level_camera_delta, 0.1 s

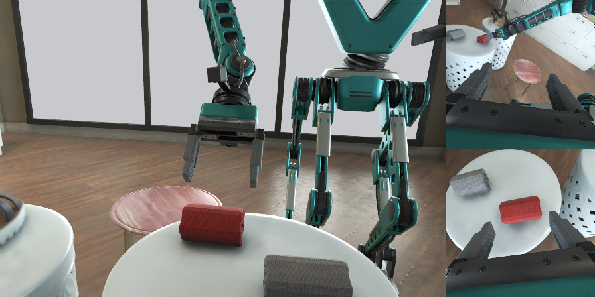R 1 181 488, -12 71 -70, -99 -1 17, 94. L 445 -38 727, -95 29 -15, -22 -23 95, 94. Camera 750, 1 27 96, 100 -3 0

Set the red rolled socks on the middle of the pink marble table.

R500502499500500500500 L500500500
